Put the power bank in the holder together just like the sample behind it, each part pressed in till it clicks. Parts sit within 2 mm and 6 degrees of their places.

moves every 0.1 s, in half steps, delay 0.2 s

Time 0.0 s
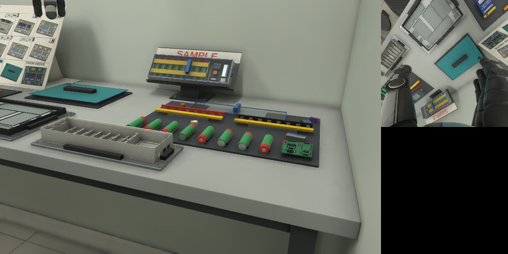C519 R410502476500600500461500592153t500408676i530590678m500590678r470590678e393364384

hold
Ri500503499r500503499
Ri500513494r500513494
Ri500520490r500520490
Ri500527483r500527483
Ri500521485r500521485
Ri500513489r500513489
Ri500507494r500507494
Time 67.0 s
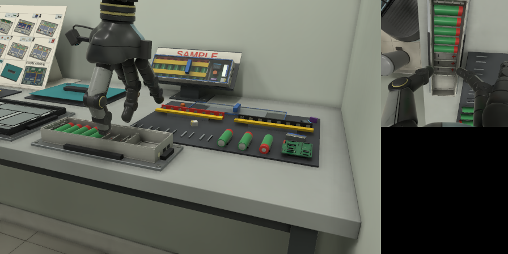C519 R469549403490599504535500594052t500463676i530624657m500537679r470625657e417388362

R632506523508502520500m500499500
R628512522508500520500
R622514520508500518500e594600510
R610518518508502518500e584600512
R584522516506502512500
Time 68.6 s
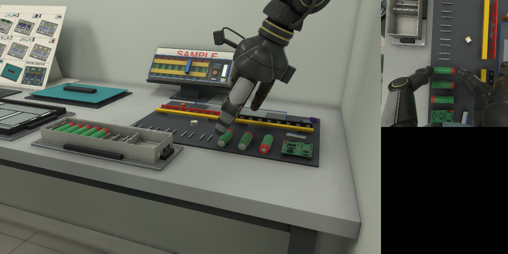C519 R521553413462591514535500594049t500463676i530624657m500535678r470625657e458427364

R500508500
hold
hold
hold
R500500500t500503500m500496500
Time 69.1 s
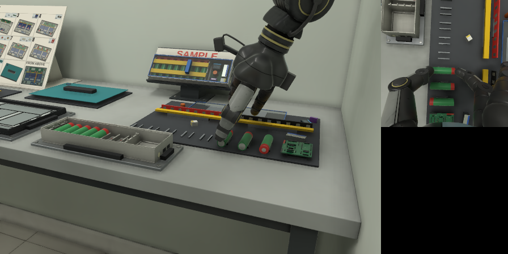C519 R521556413462591515536499593050t500463676i530624657m500535678r470625657e459429363

Rt500505500m500495500
Rm500495500
Rt500505500m500495500
Rt500505500m500495500
Rt500505500m500499500
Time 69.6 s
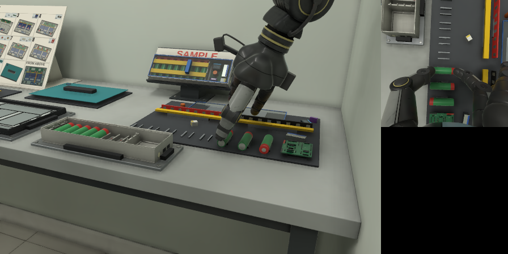C519 R521556413462591515536499593042t500466676i530624657m500531678r470625657e459429363

Rt500501500m500497499
Rt500502499i500496503m500495498r500497503
Ri500494505r500495504
Ri500493506m500495499r500495504
Ri500494505r500496503
Ri500495504r500494504
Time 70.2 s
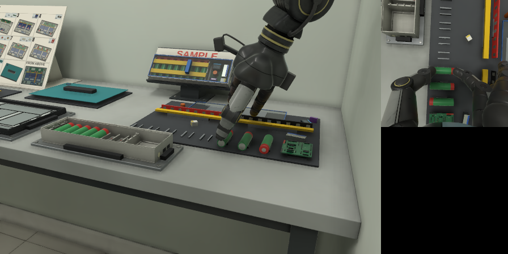C519 R521556413462591515536499593040t500468676i530620661m500530678r470621660e459429363

hold
hold
R500494500i500498501r500498502
R498484500
R488466498
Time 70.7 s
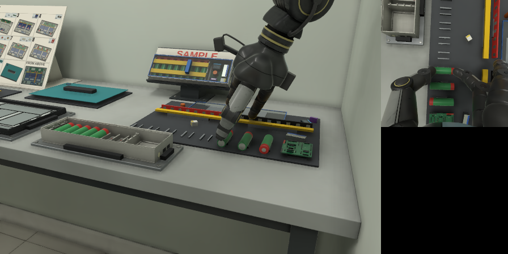C519 R521556413462591515536499593040t500468676i530614665m500530678r470615665e459429363

R470454497
R430456491
R392466488502500500500
R368474485
R364476485502500500500
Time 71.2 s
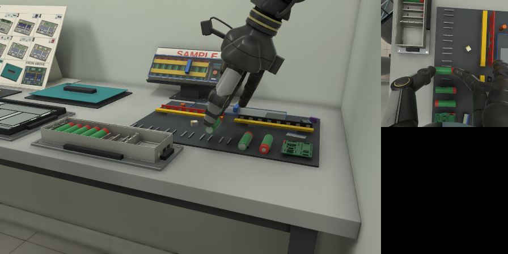C519 R512548412462591516536499593040t500467676i530613666m500530678r470613666e454420362

R364484485
R362490485502500500500
R364498485e428440489
R372504484
R404516488500500502500
